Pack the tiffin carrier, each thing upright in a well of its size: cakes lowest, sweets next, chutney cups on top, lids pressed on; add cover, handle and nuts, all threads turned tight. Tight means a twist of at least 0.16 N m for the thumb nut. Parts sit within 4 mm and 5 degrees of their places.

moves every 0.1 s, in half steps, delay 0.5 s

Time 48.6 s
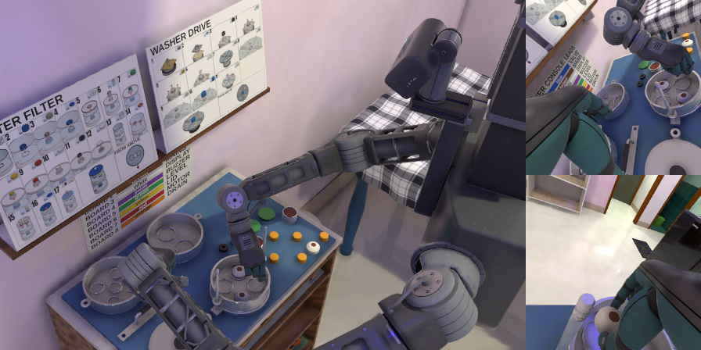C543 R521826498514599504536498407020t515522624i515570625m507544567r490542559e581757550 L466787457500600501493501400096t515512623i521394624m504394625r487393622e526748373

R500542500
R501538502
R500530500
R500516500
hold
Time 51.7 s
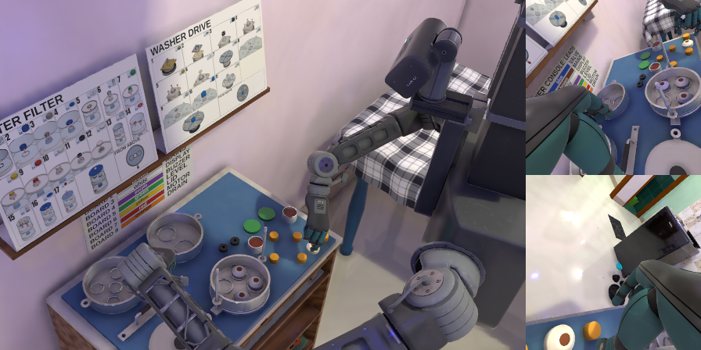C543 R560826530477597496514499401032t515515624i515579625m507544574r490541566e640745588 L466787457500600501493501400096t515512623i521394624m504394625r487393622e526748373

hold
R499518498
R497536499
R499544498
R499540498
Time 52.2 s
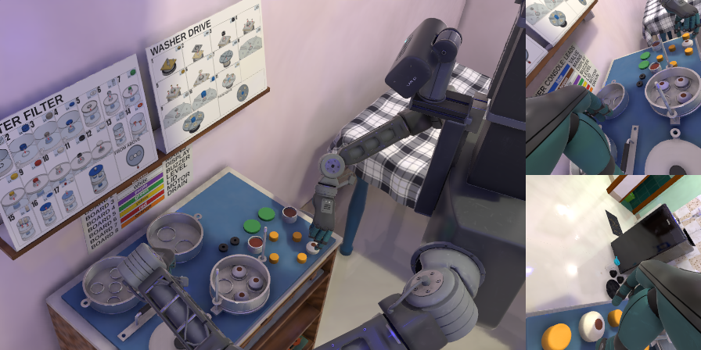C543 R564834537474596495512498401032t515515624i515579625m507544574r490541566e644745588 L466787457500600501493501400096t515512623i521394624m504394625r487393622e526748373

R500524500e492506497
R500508500
hold
hold
Rt500505500i500496500
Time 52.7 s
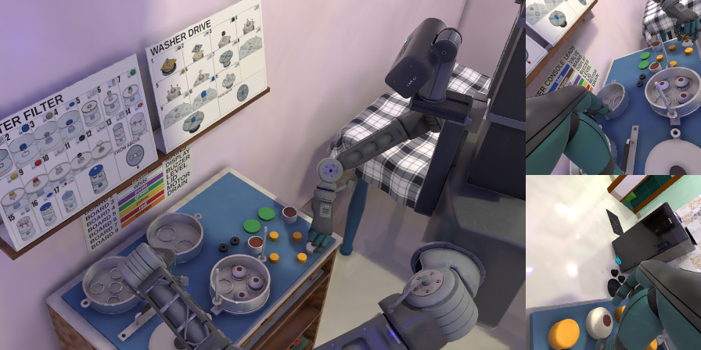C543 R563839537474596495512498401032t515515624i515579625m507544574r490541566e643748587 L466787457500600501493501400096t515512623i521394624m504394625r487393622e526748373

hold
R500500500t500505500i500496500
Rt500504500i500496500
Ri500496500
Rt500503500
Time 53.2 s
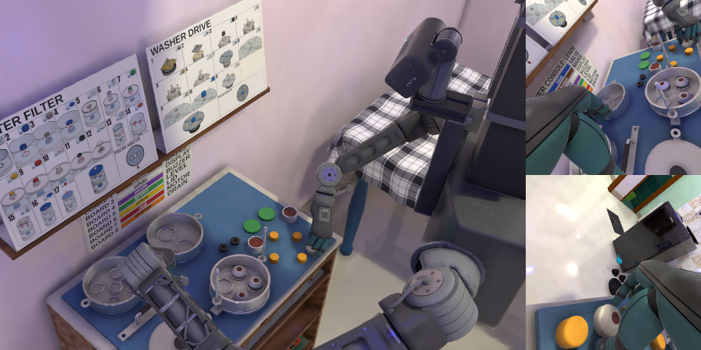C543 R563842537474596495512498401032t515515624i515579625m507544574r490541566e642749587 L466787457500600501493501400096t515512623i521394624m504394625r487393622e526748373

Rt500501500i500499500
Rt500504499i500496499m500500497r500500498
R500496500r500500497
R500472500t500505499i500495499m500500497
R500440500m500500497r500500497
R499412503m500500497r500500497
R496402495i501496500m500500497
R477424466500498500500m500500497r500501498
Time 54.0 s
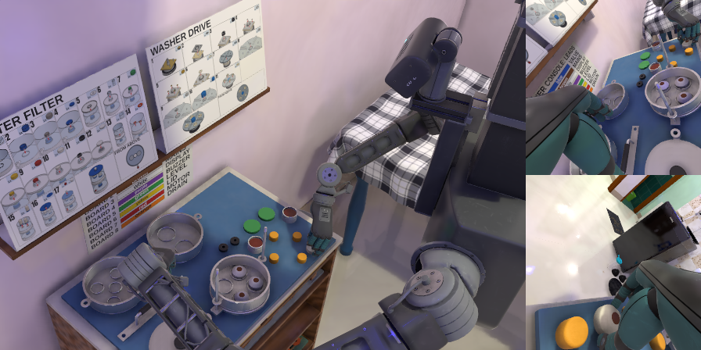C543 R563842536474596495512498401023t515521624i515573625m507544573r490541565e642749587 L466787457500600501493501400096t515512623i521394624m504394625r487393622e526748373

R455458435500496500500
R437486414500496500500
R433498409500496500500e421554473
R433502409500496500500e416552466
R435502408498494501500e415548460
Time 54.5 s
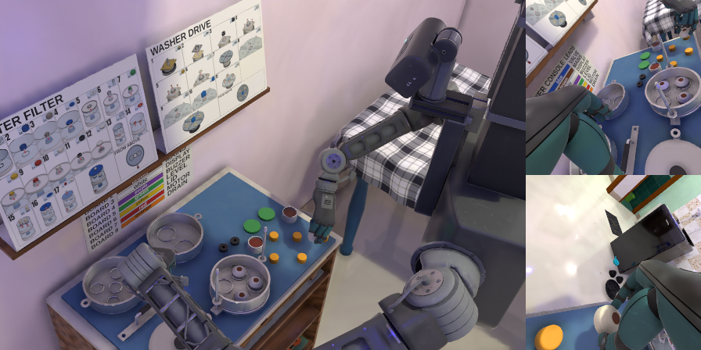C543 R563826536474596496511498401021t515522624i515572625m507544568r490541560e645741590 L466787457500600501493501400096t515512623i521394624m504394625r487393622e526748373

R434502407
R431502410500496500500t500505500i500496500
R426502419500496500500
R418502435500494500500
R404502465501494502500t501506499i501494499
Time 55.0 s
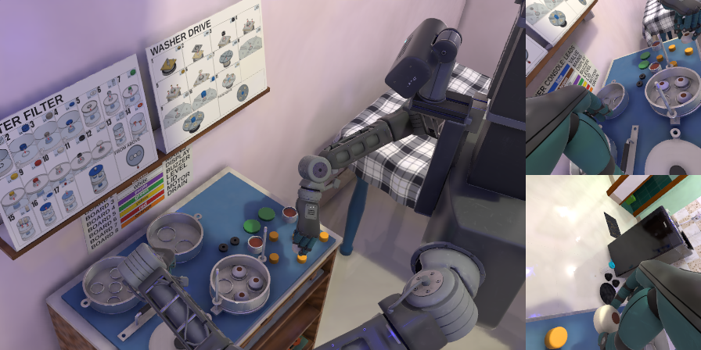C543 R548821517474596495515499401021t515522624i516572625m507544566r490542559e629752585 L466787457500600501493501400096t515512623i521394624m504394625r487393622e526748373

R392502492501496502500
R386502508500496500500
R391504510500496500500
R415514506
R443522505501498502500
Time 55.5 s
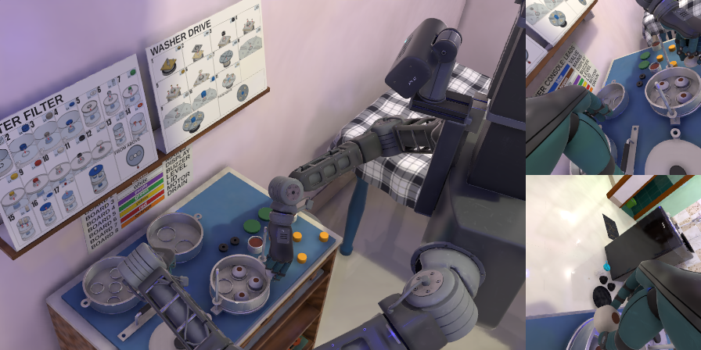C543 R529822495474596493519498402020t515523624i515572626m507544566r490542559e607761571 L466787457500600501493501400096t515512623i521394624m504394625r487393622e526748373

R472520506
hold
hold
hold
R502500499
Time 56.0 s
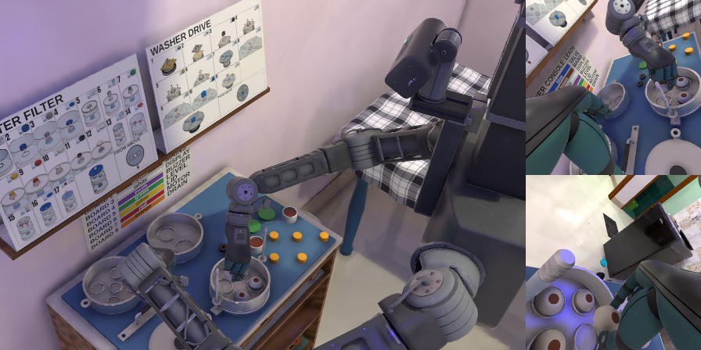C543 R503824495475596492523498403019t515524624i516571625m507544566r490542559e587760555 L466786457500600501493501400096t515512623i521394624m504394625r487393622e526748373

hold
R500508500e497496499
R500526500e497500493
R499538498
R501544497
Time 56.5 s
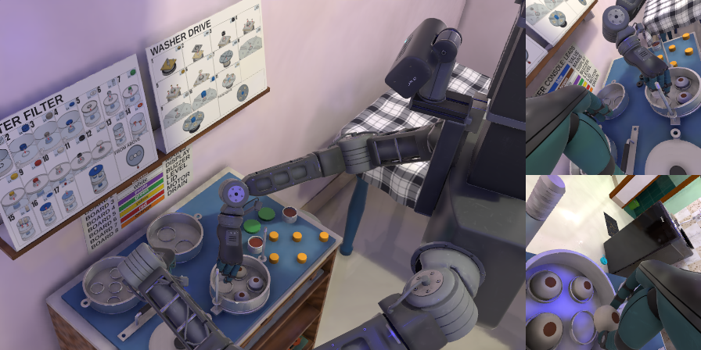C543 R499826495474596492524498403019t515524624i516571625m507544566r490542559e584760551 L466787457500600501493501400096t515512623i521394624m504394625r487393622e526748373

R502542499
R500534500
R498522501
R500510500
hold
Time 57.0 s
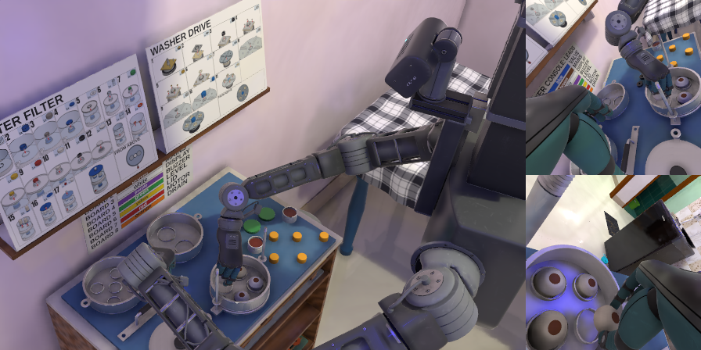C543 R499831495474596492524498403018t515524624i516571625m507544566r490542559e583760550 L466787457500600501493501400096t515512623i521394624m504394625r487393622e526748373

hold
hold
R500500500t500503500 L494502507501490502500t500495501i500505501m500506500r500506500
Rt500501500i500498500 L487506516503480503500t500489501i500512501m500512500r500512500
Rt500499500i500501500 L483518527506472504500t500489501i500514501m500512500r500512500
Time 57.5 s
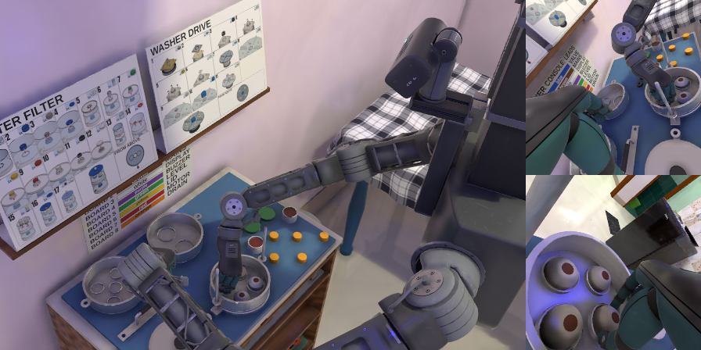C543 R500838495474596492524498403018t515524624i516571625m507544566r490542559e583762546 L466787457500600501493501400096t515512623i521394624m504394625r487393622e526748373

Rt500497500i500504500 L481530532506466504500t500487500i500512500m500512500r500512500
Rt500495500i500505500 L479538533506464504500t500488500i500511500m500512500r500512500
R501494502t500493500i500506500m500500504r500499503 L477540534509462505500t500488500i500511500m500512500r500512500
R506472508499506498500t500493500i499503500m500500506r500499505 L477542532509462505500t500487500i500511500m500512500r500512500
R512450517499514498500t500496500m500500506r500499505 L479542533507462506500t500489500i500512500m500512500r500512500
